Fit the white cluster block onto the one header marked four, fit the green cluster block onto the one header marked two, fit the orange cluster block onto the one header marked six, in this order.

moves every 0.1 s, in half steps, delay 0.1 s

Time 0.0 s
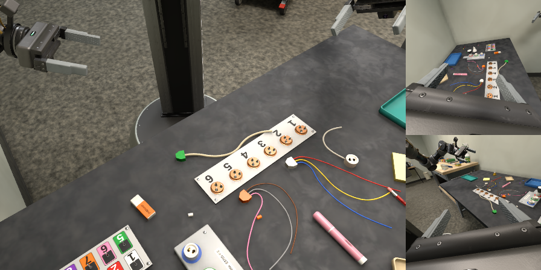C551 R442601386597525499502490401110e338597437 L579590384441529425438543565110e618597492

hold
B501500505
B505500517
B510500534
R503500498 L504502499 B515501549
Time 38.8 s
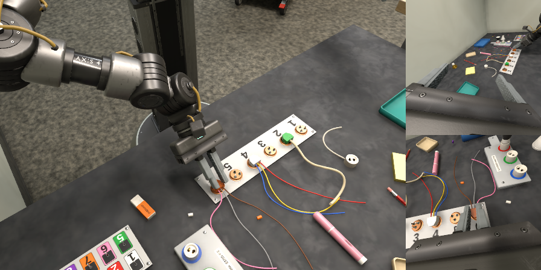C551 R509650333543569441419500441014e423572348 L621590421477528407416543534110e612597535

hold
R494520502e509496499
R494504502e505490497
R497490499e505486497
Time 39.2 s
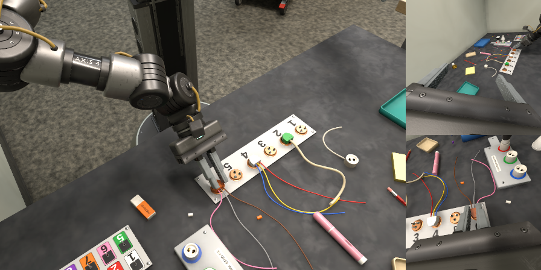C551 R508650334543569442420500441014e423572348 L621590421477528407416543534110e613597535

R500478500504500502531e503486498
R499458503e505474497
R497444507501500502540
R492426513500500500540
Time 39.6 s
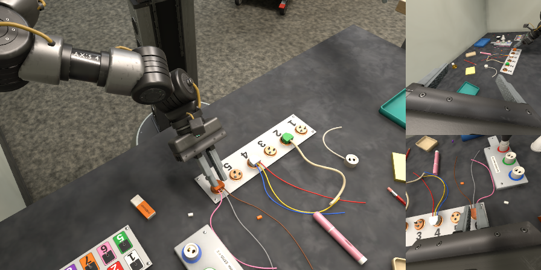C551 R508647334542571443420500440015e424569348 L621590420477529407416543534110e613597535

R483414521500500500540
R471410533500500500540
R467412541500500500540e517420493
R469426540501500502538
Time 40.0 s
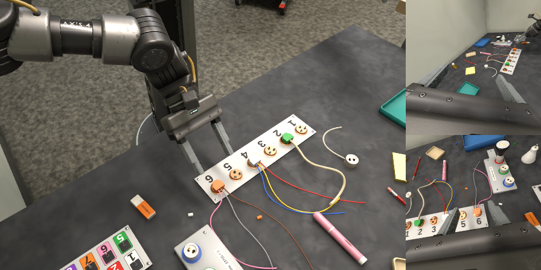C551 R505632337543571444420500440072e424559346 L621590420477529407416543534110e613597535

R477442530e529420497
R487466516499502503500e527448501
Re518476502
hold
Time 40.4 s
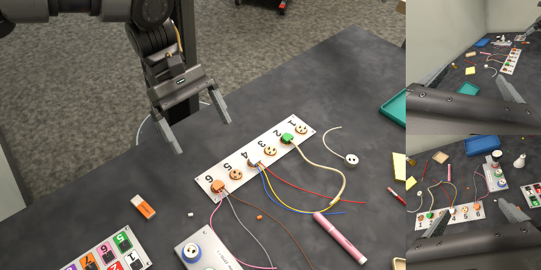C551 R500620343542571443420500440110e427546346 L621590421477529407416543534110e613597535

hold
hold
hold
hold
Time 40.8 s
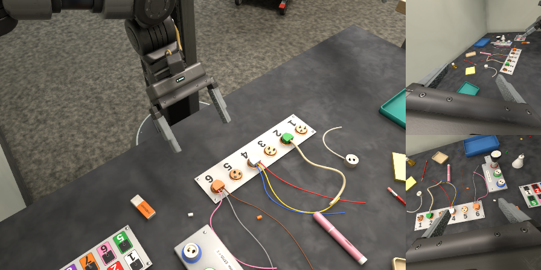C551 R500620343542571443420500441110e428546346 L621590420477529407416543534110e613597535

hold
hold
hold
hold
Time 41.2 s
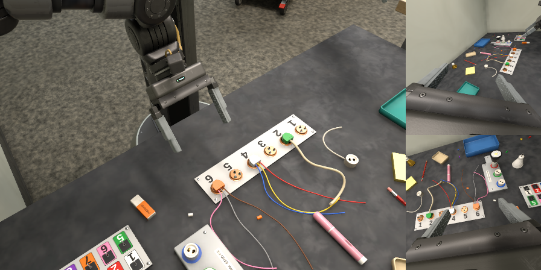C551 R500620343542571443420500441110e428546346 L621590421477529407416543534110e613597535

hold
hold
hold
hold
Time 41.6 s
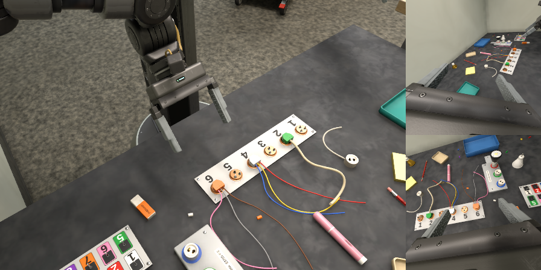C551 R500620344542571443420499441110e428546346 L621590421477529407416543534110e613597535

done
